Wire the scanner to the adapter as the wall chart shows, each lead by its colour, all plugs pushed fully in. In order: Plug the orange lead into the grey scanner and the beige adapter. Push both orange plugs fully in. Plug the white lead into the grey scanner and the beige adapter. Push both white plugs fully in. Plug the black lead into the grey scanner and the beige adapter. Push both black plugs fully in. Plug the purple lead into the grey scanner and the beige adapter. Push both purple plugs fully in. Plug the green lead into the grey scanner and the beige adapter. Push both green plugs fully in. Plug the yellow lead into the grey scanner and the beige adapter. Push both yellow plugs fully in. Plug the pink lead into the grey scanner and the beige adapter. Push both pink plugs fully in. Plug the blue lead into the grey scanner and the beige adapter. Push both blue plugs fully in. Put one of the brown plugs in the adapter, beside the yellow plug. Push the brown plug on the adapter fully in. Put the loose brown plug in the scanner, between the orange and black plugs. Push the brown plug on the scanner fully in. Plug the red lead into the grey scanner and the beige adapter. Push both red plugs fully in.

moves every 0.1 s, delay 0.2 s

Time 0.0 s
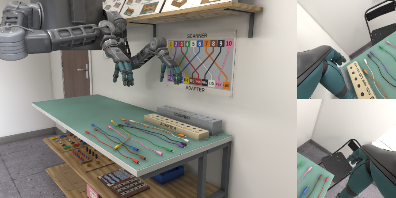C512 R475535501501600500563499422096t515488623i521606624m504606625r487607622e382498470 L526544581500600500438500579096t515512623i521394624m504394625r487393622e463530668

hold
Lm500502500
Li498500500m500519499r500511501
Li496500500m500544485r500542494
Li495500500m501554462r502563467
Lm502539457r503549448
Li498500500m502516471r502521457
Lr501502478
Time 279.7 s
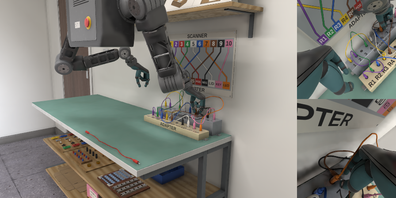C512 R567589587500600500591500460007t515531624i515562626m506544574r490540566e524534508 L491556622500600500408500461012t515472624i515434625m506457574r490460566e379524610

hold
R500501500i500501500
hold
Rt500502500i500498500
Rt500505500i500496500
Rt500505500i501495500
Rt500505500i501494500
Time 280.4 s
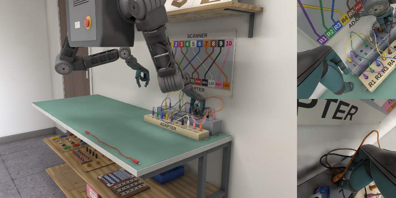C512 R568591587500600500591500460005t515532624i515561626m506544574r490540566e523534508 L491556622500600500408500461012t515472624i515434625m506457574r490460566e379524610

Rt500505500i501494500
Rt500505500i501494500
Rt500505500i501494499
Rt500502500
Rt501505498i501492497m500500499r500500499
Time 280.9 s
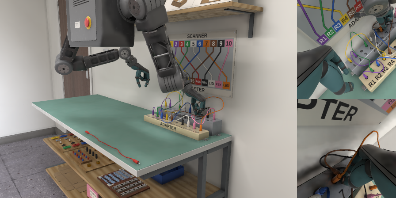C512 R568591587500600500591500460000t515540625i516554626m506544574r490540566e523534508 L491556622500600500408500461012t515472624i515434625m506457574r490460566e379524610

Rt501506497i501492497m500500497r500500497
Rt501507498
R500501499500497500500t501506498m500500497r500500497
R502501496500492500500i501493498m500500497r500500497
R504500494500488500500m500500497r500500497
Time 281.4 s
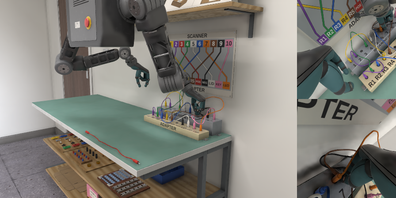C512 R568591587500600500592500461000t515542624i517551625m506544571r490540563e524534507 L491556622500600500408500461012t515472624i515434625m506457574r490460566e379524610

R506500492500485500500m500500497r500500497
R506501493500485500500m500500497r500501498
R505500494500487500500m500500497r500501498
R503500496500492500500
Rm500501498r500501499
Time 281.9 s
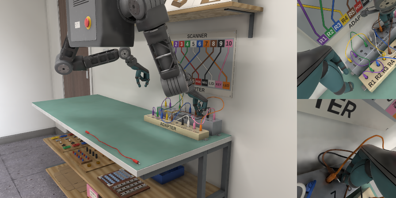C512 R570591584500600500598500483000t514541624i517551625m507544566r490541559e526536499 L491556622500600500408500461012t515472624i515434625m506457574r490460566e379524610

R501500500500499500500m500501499
hold
hold
hold
Rt502505498i501495498m500500501r500500501
Rt501498500i499503500m500499505r500499504
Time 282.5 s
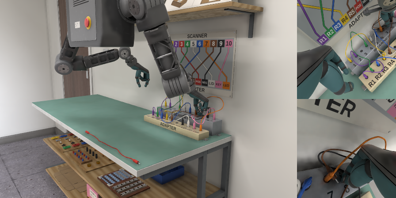C512 R571591583500600500599500488000t514541624i517551625m506545564r490542558e528536496 L491556622500600500408500461012t515472624i515434625m506457574r490460566e379524610

Rt501492500i499511500m500500506r500499505
Rt501491501i499511500m500500506r500499506
Ri499510500r500499505
Rt500497500i499506500m500500504
Ri499504500m499500505
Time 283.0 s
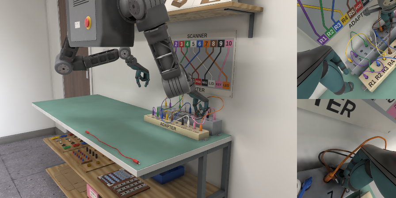C512 R571591583500600500599500488004t515533624i516560625m506544571r490541564e528536496 L491556622500600500408500461012t515472624i515434625m506457574r490460566e379524610

Rt500499500i499501500
Rm500500503
Ri500501500
R500497500t500505499i500497499m500500498
R500492500t501510497i501492498m500499497r500500497e505498498
R501489504500496500500t501513496i502488497m500499497
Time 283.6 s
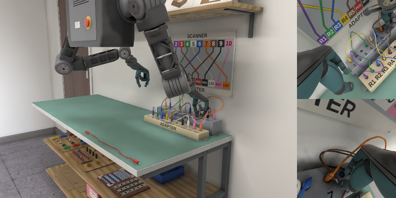C512 R571591583500600500599500488008t515531624i515564625m506544577r490540566e528536496 L491556622500600500408500461012t515472624i515434625m506457574r490460566e379524610

R501488509501491500500t500495501i500502501m500500499r500500499
R500489511500490501500m500501501r500500502
R500491510500491500500m500501501
R500494507500494500500
R499499502500497500500
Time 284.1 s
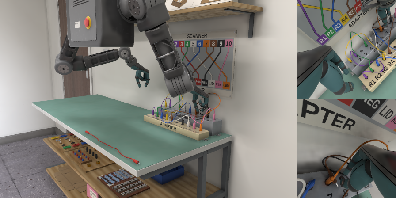C512 R571585587500600500600500499004t515533624i516561625m506544574r490540565e530535496 L491556622500600500408500461012t515472624i515434625m506457574r490460566e379524610

hold
R500500500
hold
hold
hold
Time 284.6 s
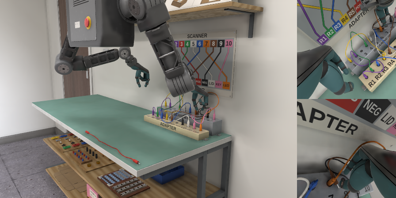C512 R571584588500600500600500504007t515531624i516562625m506544575r490540566e531535496 L491556622500600500408500461012t515472624i515434625m506457574r490460566e379524610

hold
R496502501500507498500
R493503502500515496500
R491505503500517496500
R493507503499514496500
R496509502499508497500
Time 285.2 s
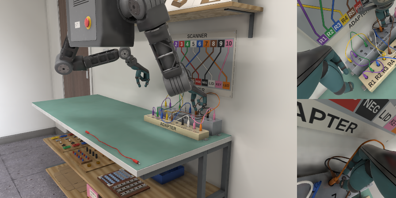C512 R569585588503600500599497490007t515531624i516562625m506544575r490540566e529535499 L491556622500600500408500461012t515472624i515434625m506457574r490460566e379524610

R499511501
R500511500
R501508501
R502504501500498500500
R504501501500496500500
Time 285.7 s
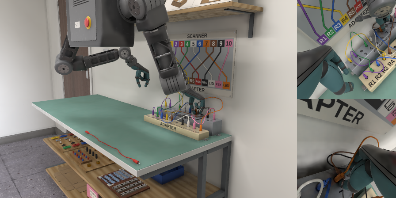C512 R568590589507600499598493480007t515531624i516562625m506544575r490540566e525535504 L491556622500600500408500461012t515472624i515434625m506457574r490460566e379524610

R506501499500494500500
R507501499500493500500t501501500
R507501499500492500500
R507501499500492500500t501503500
R507501499500492500500
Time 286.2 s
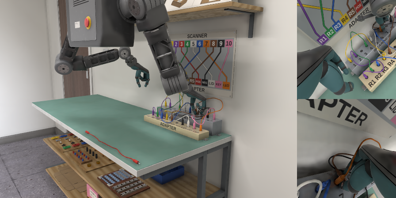C512 R570590589506600500599494489009t514529625i516562625m506544575r490540566e527535502 L491556622500600500408500461012t515472624i515434625m506457574r490460566e379524610

R506501499500493499500t501504499
hold
hold
hold
hold
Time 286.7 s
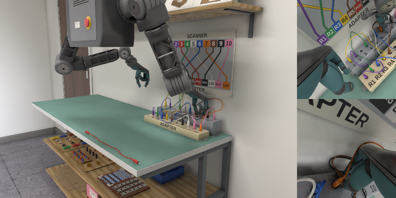C512 R572591589507600500600493500006t515532624i516562625m506544575r490540566e529535499 L491556622500600500408500461012t515472624i515434625m506457574r490460566e379524610

Rt500505500i500497500
R501500501t500504500
Ri500497500
Rt500504500i500496500
Rt500499500
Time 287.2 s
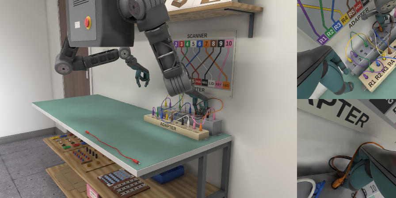C512 R572591589507600500600493500002t515534624i516560625m506544574r490540566e529535499 L491556622500600500408500461012t515472624i515434625m506457574r490460566e379524610

Rt501503499
Rt501509497i501492497m500500498r500500499
Rt502514496i502488496m500500497r500500497
R500499500i502488496m500500497
R501496500t502513496m500500497r500500497
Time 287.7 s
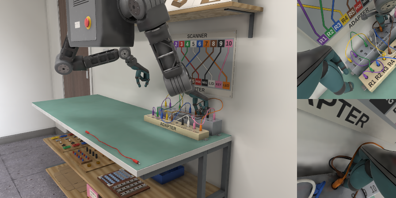C512 R572591589507600500600493500001t514535624i516557625m506544573r490540565e529535499 L491556622500600500408500461012t515472624i515434625m506457574r490460566e379524610

R501492499t501509497i501492497m500500497r500500497
R501488499t501506499i501495499m500500497e506498497
R501486499500499501500m500500497r500501497
R502487499i501495498m500500497
R501489499500500500500t501507498i501493498r500501499
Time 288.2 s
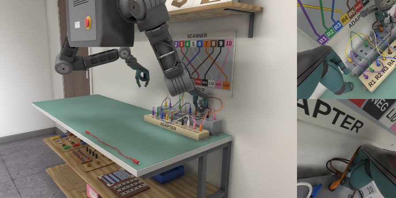C512 R573587589507600500600493500001t514535624i516558626m506544568r490540560e530535498 L491556622500600500408500461012t515472624i515434625m506457574r490460566e379524610

R500494499
hold
hold
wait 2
R500495499
R501489498
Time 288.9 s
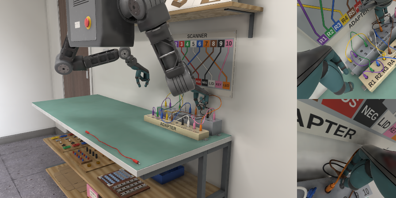C512 R573583589507600500600493500000t514535625i516558626m507544566r490541559e532534497 L491556622500600500408500461012t515472624i515434625m506457574r490460566e379524610

R501481496
R501475494
R501471493
R503469491500500501500
R505469489500500503500
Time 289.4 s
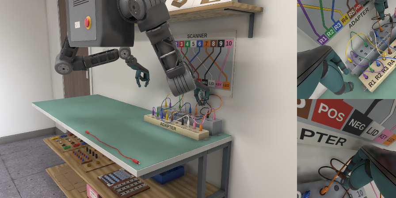C512 R573576587507600500600493500000t514535625i516558626m507544566r490541559e533534495 L491556622500600500408500461012t515472624i515434625m506457574r490460566e379524610

R505471488499500504500e511496494
R506474484499500504500
R506478480500500503500
R505485475500499502500
R504491472
